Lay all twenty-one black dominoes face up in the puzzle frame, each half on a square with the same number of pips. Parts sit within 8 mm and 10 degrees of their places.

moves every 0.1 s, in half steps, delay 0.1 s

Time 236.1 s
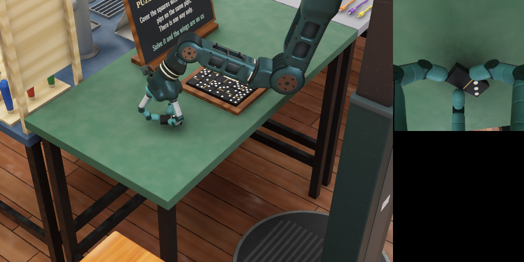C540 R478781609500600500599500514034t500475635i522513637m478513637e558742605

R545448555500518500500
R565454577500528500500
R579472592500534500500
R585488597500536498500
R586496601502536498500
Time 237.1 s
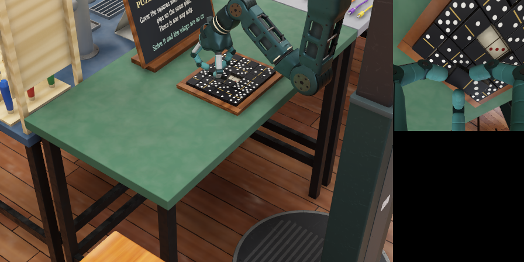C540 R517773656498600500591501458034t500475635i522513637m478513637e575744606

R544536549502524500500
R521532524502514500500
hold
R502504502
hold
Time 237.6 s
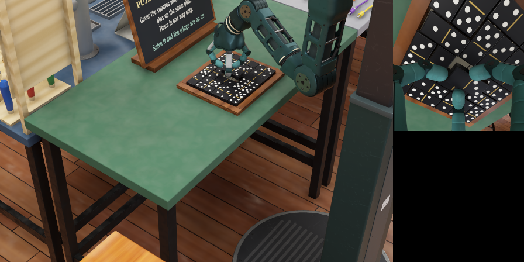C540 R523779663498600501585502447034t500475635i522513637m478513637e577744604

R500500502
hold
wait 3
R500502500498500496500
R500504502495502493500
R500506502
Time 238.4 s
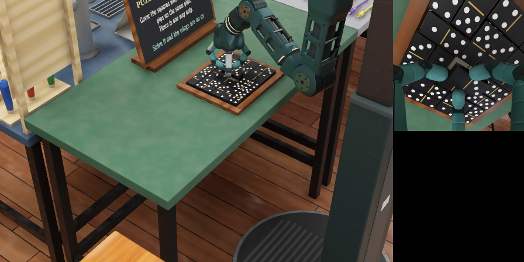C540 R523780663501600499585498447034t500475635i522513637m478513637e576744606

R500506502498500496500
R500510500
R500514500500500498500
R500514500
R500510500
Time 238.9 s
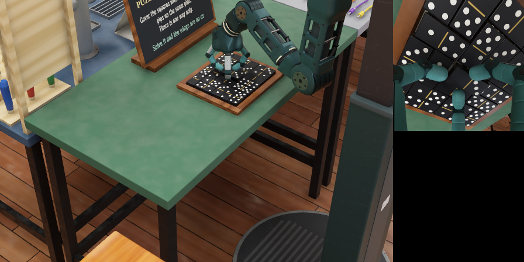C540 R523783663504600498584496447034t500475635i522513637m478513637e576744606

R500506500500502500500
R500502500500504500500
hold
R500498500
hold
hold
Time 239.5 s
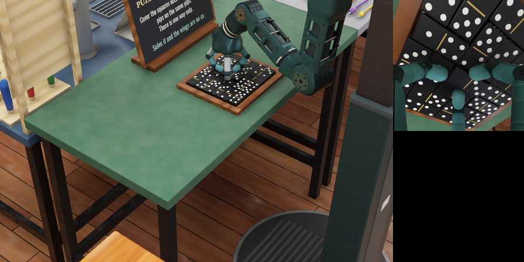C540 R523783663504600498584496445034t500475635i522513637m478513637e576744606

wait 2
Rt500498501i499499499m501499499
Rt500496501i502501500m498501500
Rt500494501i505503500m495503500
hold
Ri504502500
hold
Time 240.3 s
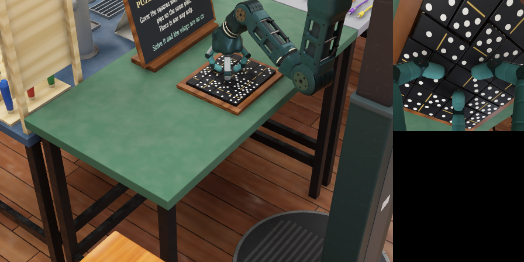C540 R523783663504600498584496445044t500469636i526515637m474515637e576744606

R500492500
R500480500
R500462500
R502442502500500502500
R502410504502500502500
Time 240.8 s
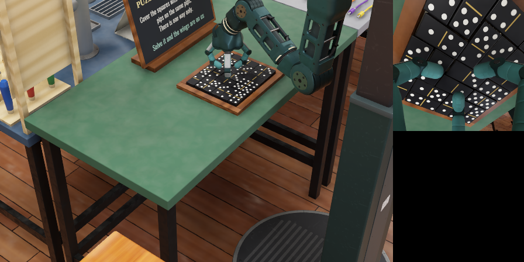C540 R523777663503600498584496445046t500469637i527516637m473516637e574744608

R507386507502500502500
R516380518500500502500
R526394531500500502500
R533436541500500502500
R535476542
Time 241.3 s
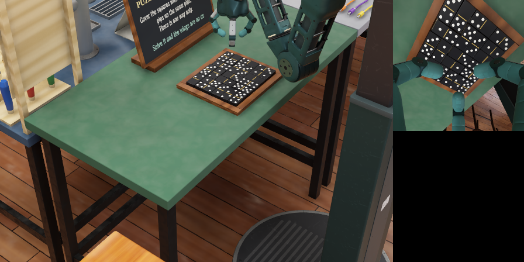C540 R527749668500600501584500445046t500469637i527516637m473516637e566741622

R523498528
R507500509
hold
hold
hold
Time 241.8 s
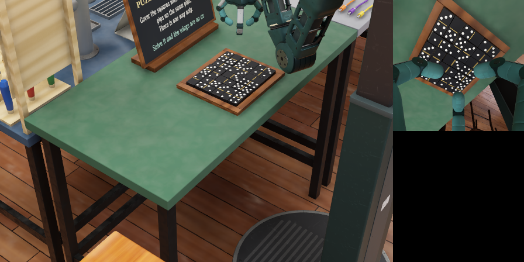C540 R531748673500600500584500445046t500469637i527516637m473516637e566740625

hold
hold
hold
hold
hold
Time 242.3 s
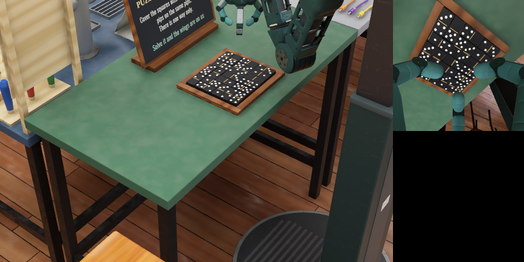C540 R531748673500600500584500445046t500469637i527516637m473516637e566740625

hold
hold
hold
hold
hold
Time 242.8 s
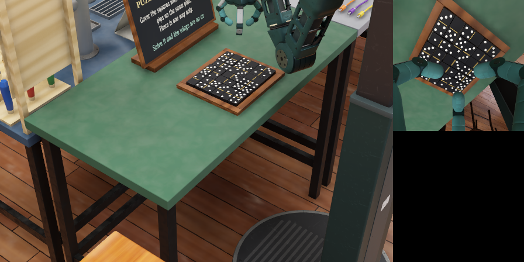C540 R531748673500600500584500445046t500469637i527516637m473516637e566740625

hold
hold
hold
hold
hold
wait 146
done
